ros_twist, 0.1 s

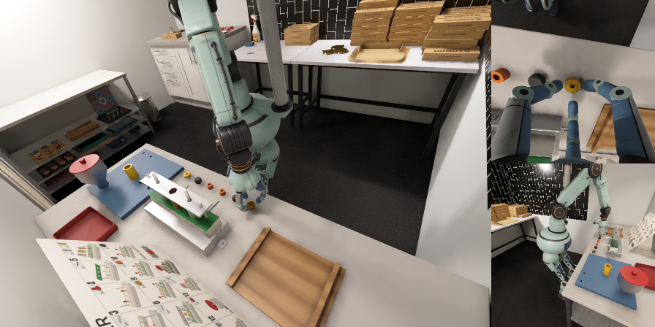R 307 314 839, 0 0 -100, 37 93 0, 37, tips 0 -27 146, 23 13 146, -23 13 147. Base. Camera 633 653 1397, -54 -53 -65, -58 79 -17

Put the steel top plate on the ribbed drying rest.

twist: {linear: {x: 0.001, y: 0.001, z: 0.201}, angular: {x: 0.00, y: 0.00, z: 0.00}}
gripper: {position: 0.037}
thumb: {thumb_x: 0.000, thumb_y: 0.000, thumb_z: 0.000}
index: {index_x: 0.000, index_y: 0.000, index_z: 0.000}
middle: {middle_x: 0.000, middle_y: 0.000, middle_z: 0.000}
cmd_vel: {linear: {x: 0.000, y: 0.000}, angular: {z: 0.00}}
